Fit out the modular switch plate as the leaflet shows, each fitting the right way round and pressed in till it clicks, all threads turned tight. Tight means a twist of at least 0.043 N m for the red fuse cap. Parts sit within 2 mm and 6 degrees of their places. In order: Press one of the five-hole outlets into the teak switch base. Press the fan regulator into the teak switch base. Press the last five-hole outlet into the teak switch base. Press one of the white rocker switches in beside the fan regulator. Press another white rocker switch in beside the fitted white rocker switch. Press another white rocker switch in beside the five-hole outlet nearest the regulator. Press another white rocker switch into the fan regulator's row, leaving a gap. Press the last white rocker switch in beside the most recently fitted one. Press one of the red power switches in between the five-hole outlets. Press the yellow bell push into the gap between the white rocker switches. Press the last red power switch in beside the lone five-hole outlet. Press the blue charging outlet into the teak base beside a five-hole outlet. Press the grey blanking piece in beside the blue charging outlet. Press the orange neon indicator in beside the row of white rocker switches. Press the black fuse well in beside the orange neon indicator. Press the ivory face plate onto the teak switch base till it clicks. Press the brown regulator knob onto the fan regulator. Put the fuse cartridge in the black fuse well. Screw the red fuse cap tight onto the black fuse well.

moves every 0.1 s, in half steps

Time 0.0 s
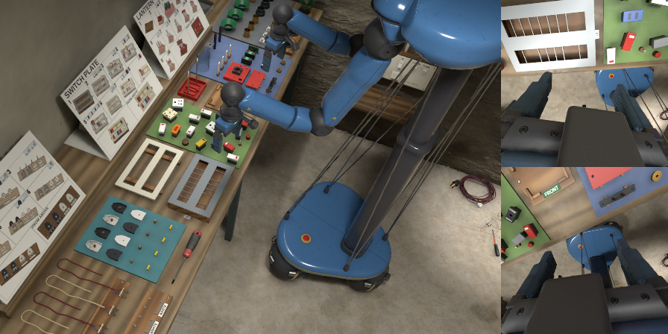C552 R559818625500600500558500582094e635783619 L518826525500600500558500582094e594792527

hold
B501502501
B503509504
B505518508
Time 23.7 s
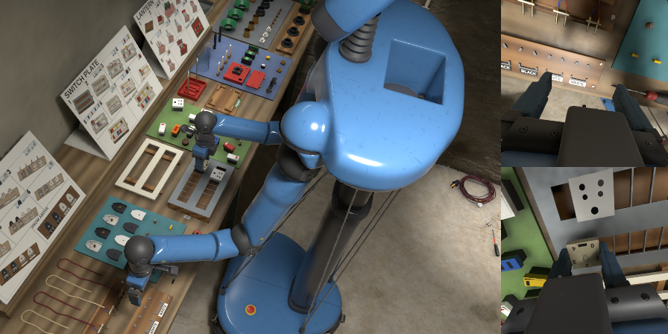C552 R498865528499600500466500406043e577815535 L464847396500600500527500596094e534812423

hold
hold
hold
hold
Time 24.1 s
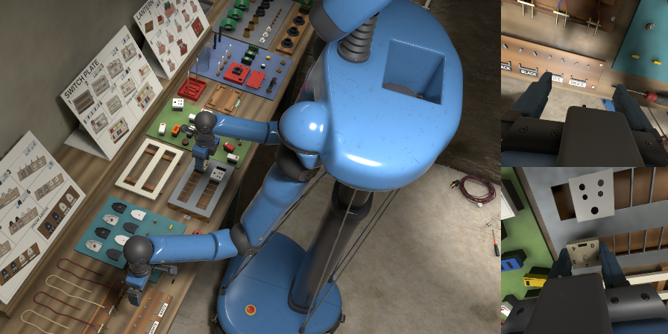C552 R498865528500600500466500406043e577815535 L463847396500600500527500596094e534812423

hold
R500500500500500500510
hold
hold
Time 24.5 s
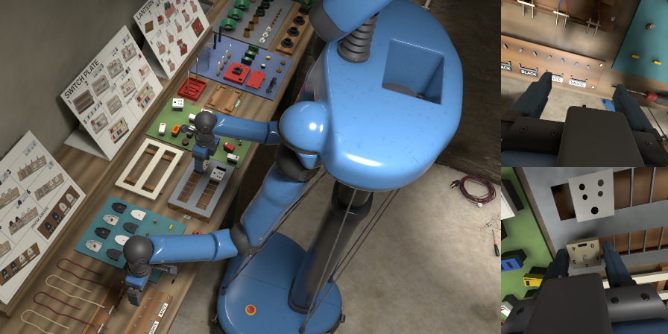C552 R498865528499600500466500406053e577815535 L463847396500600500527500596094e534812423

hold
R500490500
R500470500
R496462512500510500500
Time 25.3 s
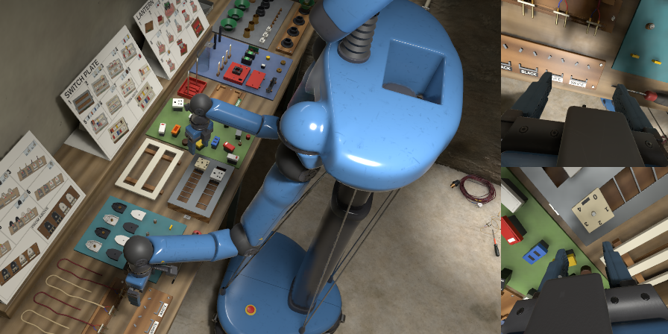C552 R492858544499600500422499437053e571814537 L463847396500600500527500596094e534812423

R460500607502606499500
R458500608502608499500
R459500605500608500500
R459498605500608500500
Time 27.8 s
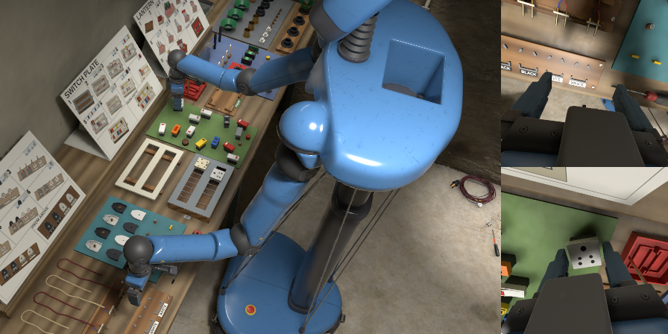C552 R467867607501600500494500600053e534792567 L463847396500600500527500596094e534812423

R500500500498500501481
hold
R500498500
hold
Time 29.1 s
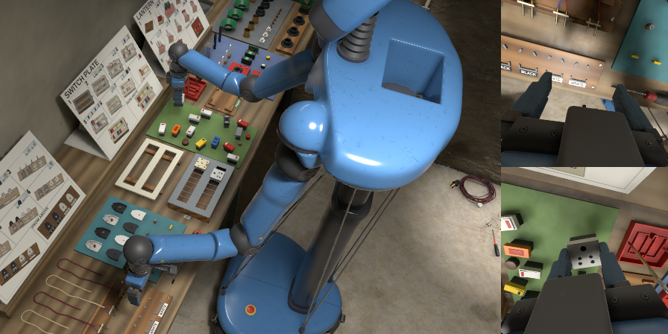C552 R468854602499600500496500600043e538796564 L463847396500600500527500596094e534812423

R532468406499510498500
R535494392499510498500
R535500389499510498500
R534502387499512498500
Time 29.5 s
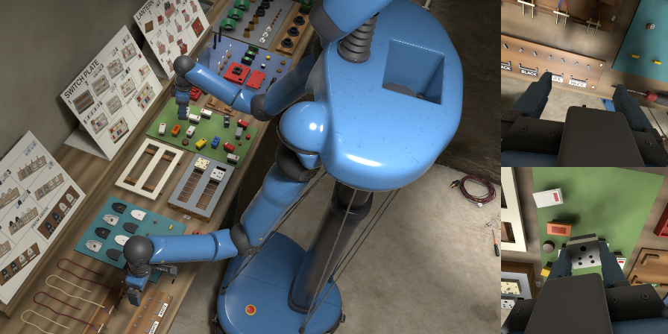C552 R476852578500600501504499600043e548806551 L463847396500600500527500596094e534812423

R535502389499512498500
R535502389498510501500
R535500389498510501500
R535500389499512498500
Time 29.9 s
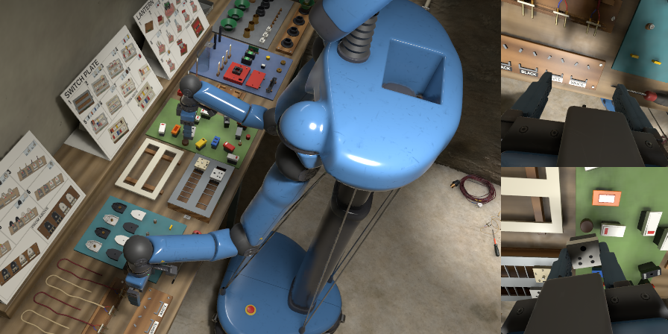C552 R483852557500600501511500599043e559811541 L463847396500600500527500596094e534812423

R535500389499512498500
R533502388500510500500
R534502390498510501500
R535500389497512499500
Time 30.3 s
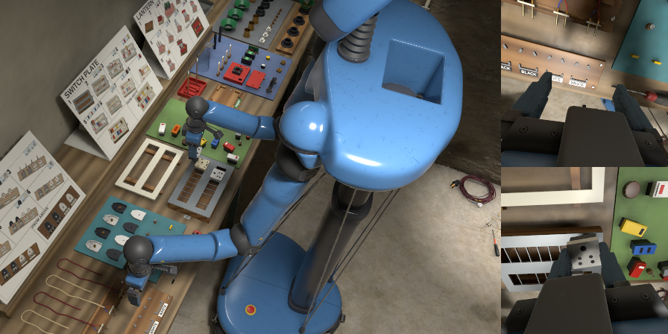C552 R490852533500600501519499598043e568814535 L463847396500600500527500596094e534812423

R535500389499512498500
R535500389499510498500
R534500390497510499500
R533504393498510501500
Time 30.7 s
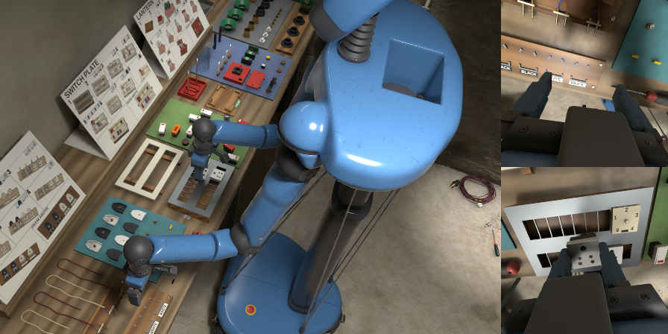C552 R499852506500600501529499596043e571814531 L463847396500600500527500596094e534812423

R530508399498510501500
R524516420497508499500
R517524449499506498500
R509522473
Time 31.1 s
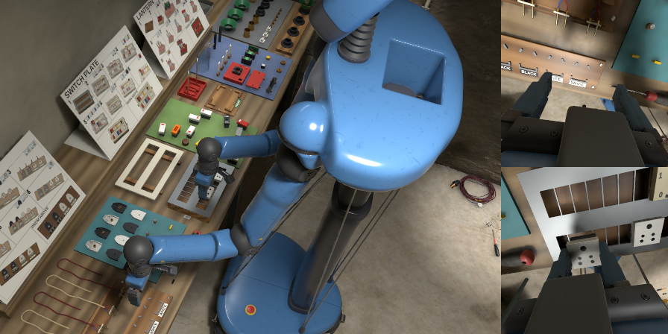C552 R503856491500600501534499594043e572814528 L463847396500600500527500596094e534812423

hold
hold
hold
hold
R499500498
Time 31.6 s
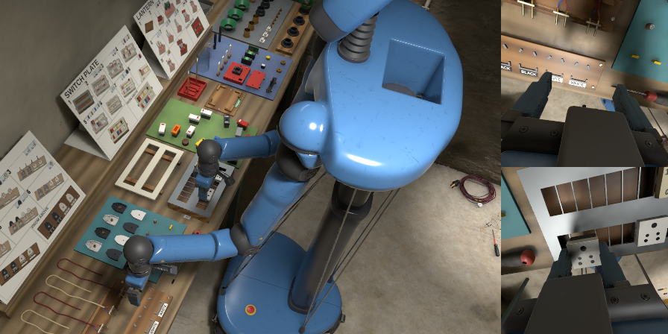C552 R503857491500600500534500594043e572814528 L463847396500600500527500596094e534812423

R497502499
R498506501
R500508500
R500510500
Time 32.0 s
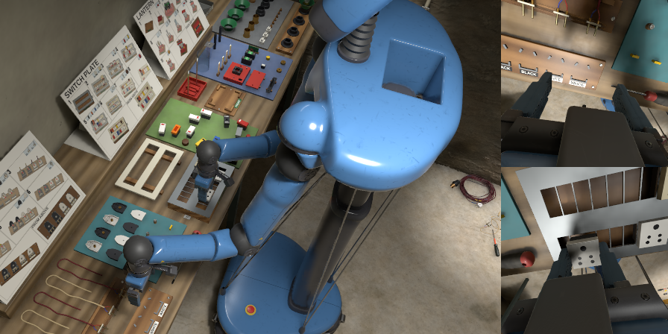C552 R503858491500600500534500594043e572814528 L463847396500600500527500596094e534812423

R500510500
R501510502
R500510500
R500510500
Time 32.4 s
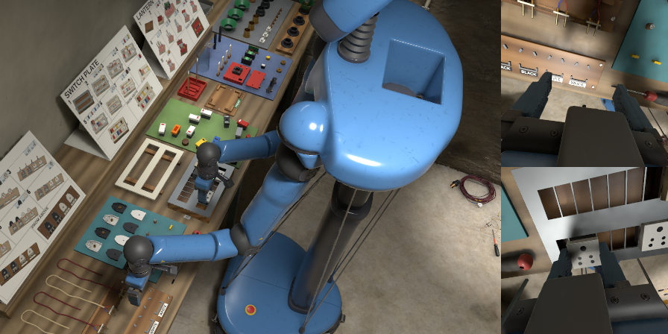C552 R503861491500600500534500594043e572814528 L463847396500600500527500596094e534812423

R500510500
R500510500
R500510500
R502510499
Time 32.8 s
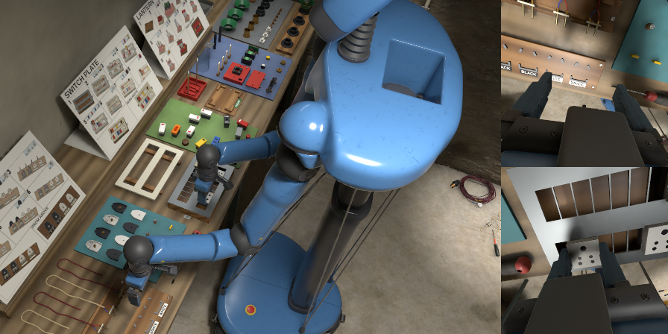C552 R503863491500600500534500594043e573814528 L463847396500600500527500596094e534812423

R500510500
R500508500
R500506500
R500508500
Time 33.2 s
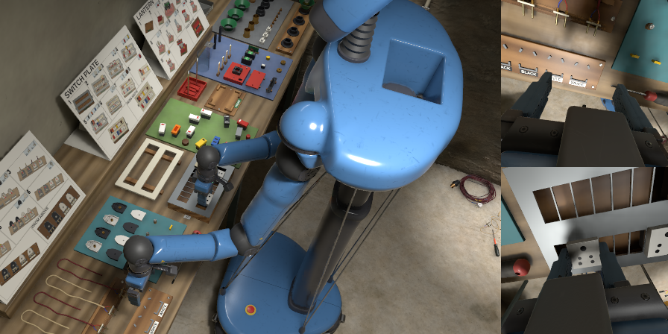C552 R503865491500600500534500594043e573814528 L463847396500600500527500596094e534812423

R501512502
R501516502500500500500
R501518502
R501522502
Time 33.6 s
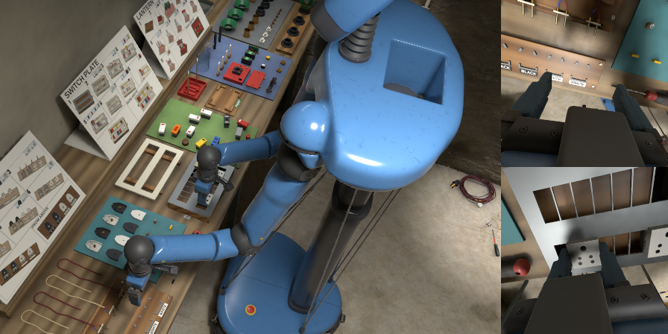C552 R503865491500600500534500594043e573814528 L463847396500600500527500596094e534812423

R501526502
R497498499500500500500
hold
hold
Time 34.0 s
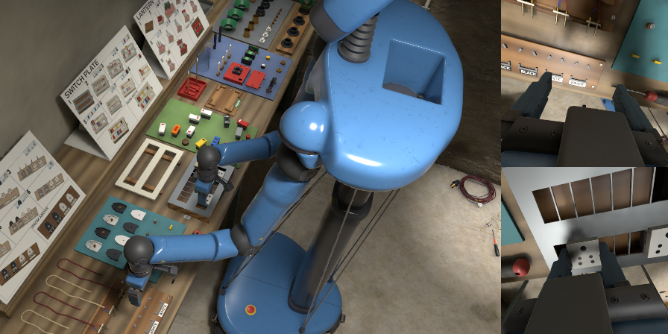C552 R503865491500600500534500594043e573815528 L463847396500600500527500596094e534813423

hold
hold
hold
R500500500500500500510
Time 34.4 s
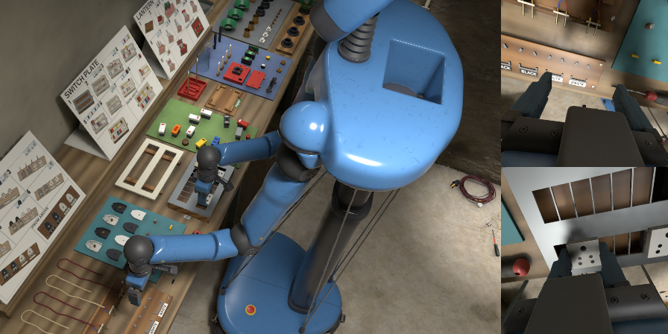C552 R503865491500600500534500594043e573814528 L463847396500600500527500596094e534812423

hold
hold
hold
hold
hold
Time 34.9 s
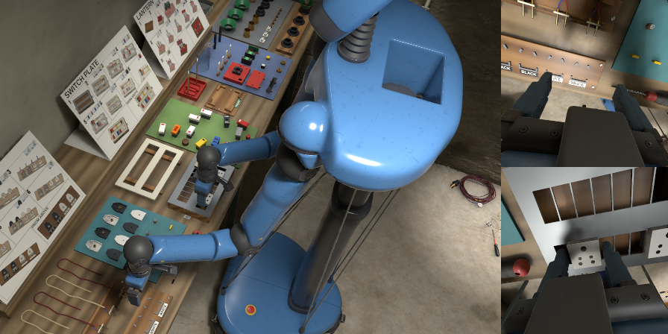C552 R503865491500600500534500594053e573814528 L463847396500600500527500596094e534812423

R500492500
R500472500
R499462510
R493470533
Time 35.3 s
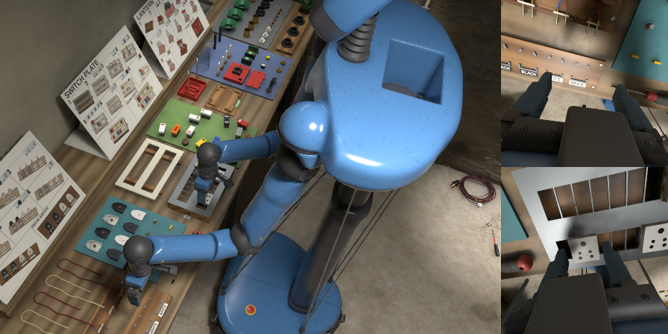C552 R503860491500600500534500594053e573814528 L463847396500600500527500596094e534812423

R487484561
R480494587
R478498605
R475500609502502499500
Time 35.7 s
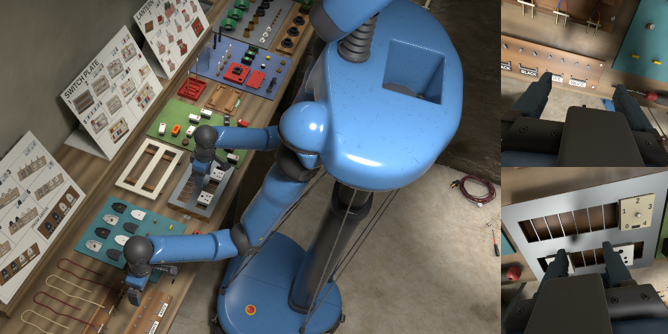C552 R499858509500600499534501594053e574815532 L463847396500600500527500596094e534812423

R475500609
R474500607
R474500607501502502500
R474500610
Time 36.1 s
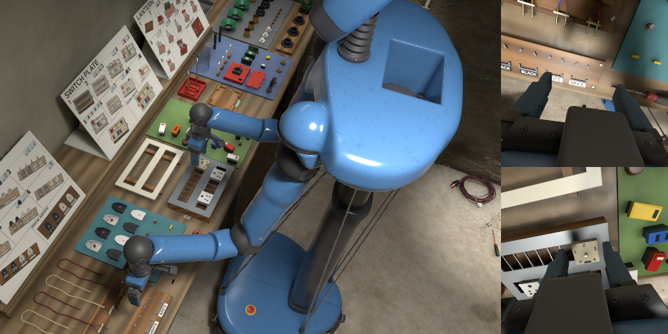C552 R493858533500600499535501594053e572815535 L463847396500600500527500596094e534812423

R475500612
R474498610
R476502606
R476506599502502499500
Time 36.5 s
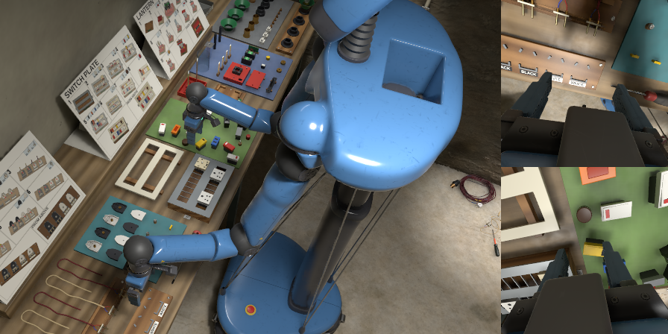C552 R488858557500600499535501594053e565813540 L463847396500600500527500596094e534812423

R480512582
R485518555
R492520532
hold
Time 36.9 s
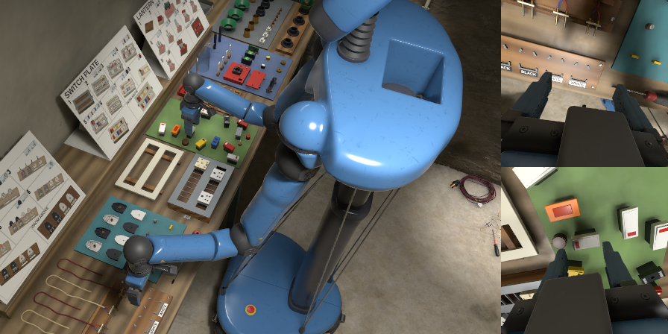C552 R485862570501600499536500593053e560811545 L463847396500600500527500596094e534812423

hold
R500500500501500502500
hold
R500500500
